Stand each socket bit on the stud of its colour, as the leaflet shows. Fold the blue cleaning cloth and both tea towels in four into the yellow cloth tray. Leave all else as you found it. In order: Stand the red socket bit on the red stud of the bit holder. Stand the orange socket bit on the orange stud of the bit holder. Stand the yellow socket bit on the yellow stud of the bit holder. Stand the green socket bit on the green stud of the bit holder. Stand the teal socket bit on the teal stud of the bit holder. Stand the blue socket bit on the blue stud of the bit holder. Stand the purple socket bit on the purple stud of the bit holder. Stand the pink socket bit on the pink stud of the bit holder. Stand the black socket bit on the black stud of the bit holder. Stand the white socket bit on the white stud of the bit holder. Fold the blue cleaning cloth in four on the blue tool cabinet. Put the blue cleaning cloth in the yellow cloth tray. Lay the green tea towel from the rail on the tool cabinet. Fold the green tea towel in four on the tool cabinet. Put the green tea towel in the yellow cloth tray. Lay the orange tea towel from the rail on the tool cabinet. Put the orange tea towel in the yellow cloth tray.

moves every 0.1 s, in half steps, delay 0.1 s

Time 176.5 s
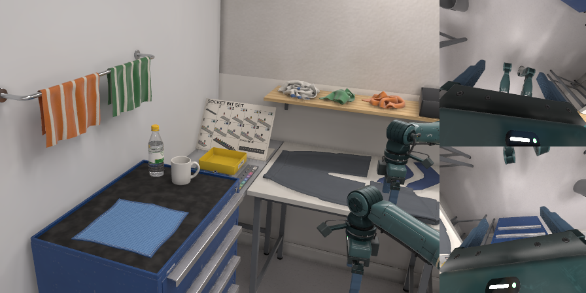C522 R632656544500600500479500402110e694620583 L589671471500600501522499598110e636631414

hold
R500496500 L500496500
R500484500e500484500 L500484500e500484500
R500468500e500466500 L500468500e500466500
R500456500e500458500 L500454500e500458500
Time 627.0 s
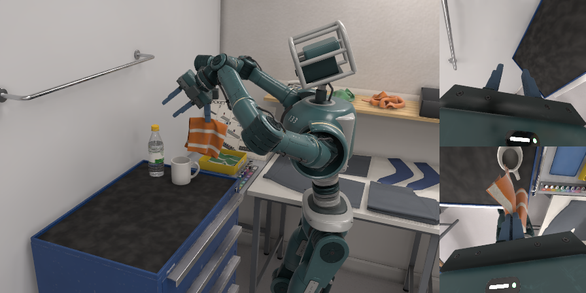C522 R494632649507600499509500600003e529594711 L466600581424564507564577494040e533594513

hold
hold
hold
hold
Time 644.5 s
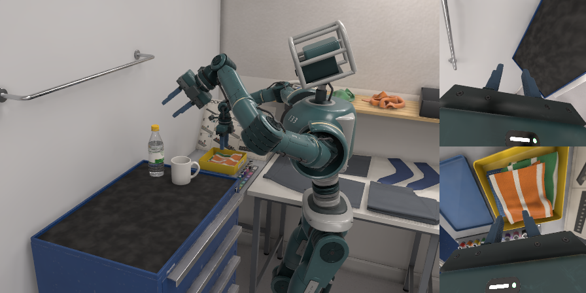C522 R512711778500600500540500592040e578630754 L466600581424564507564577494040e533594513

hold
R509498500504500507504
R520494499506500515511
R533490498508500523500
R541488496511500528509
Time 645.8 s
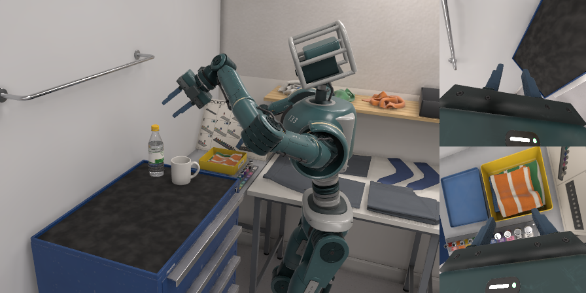C522 R534706775451585520539501592079e626627747 L466600581424564507564577494040e533594513

R551508486513500532500
R552508483513500532506
R552508483512500530500
R553510485513500529506
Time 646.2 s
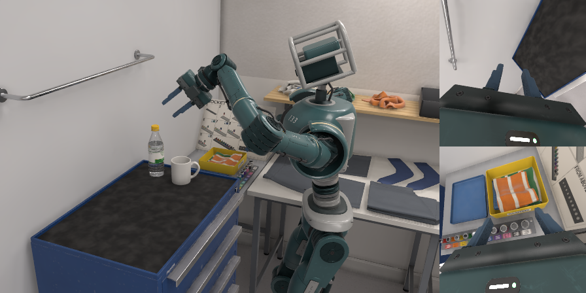C522 R545707772432569527538501593091e643632735 L466600581424564507564577494040e533594513

R553510485513498529500
R553510485512498530503
R543506486509500525500e521502471
R529504491507500517500e510498485
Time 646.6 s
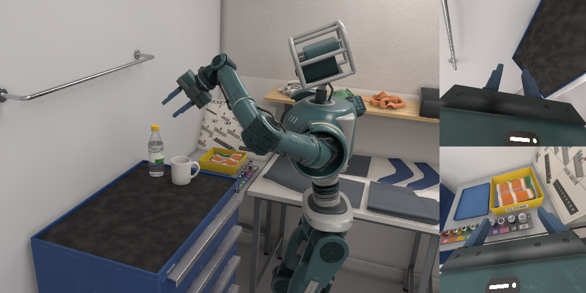C522 R557709768419549532537500593100e654637722 L466600581424564507564577494040e533594513

R517502498505500509500e503498496
hold
hold
hold
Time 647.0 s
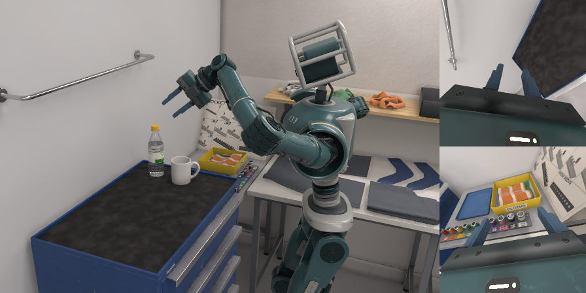C522 R561710767415540534537500593100e656637720 L466600581424564507564577494040e533595513

hold
hold
hold
hold
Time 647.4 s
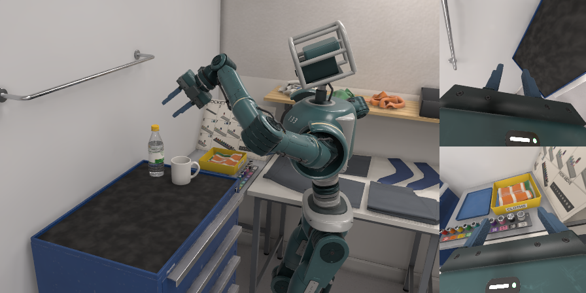C522 R561710767415541534537500593100e656637720 L466600581424564507564577494040e533594513

hold
hold
hold
hold
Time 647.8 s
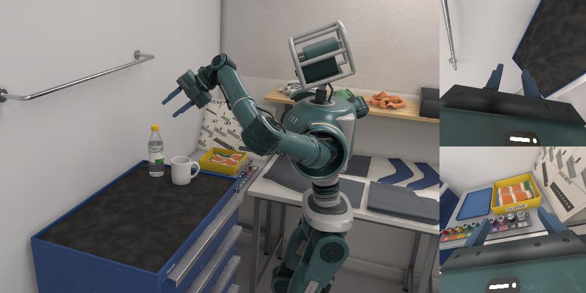C522 R561710767415541534537500593100e656637720 L466600581424564507564577494040e533594513

done
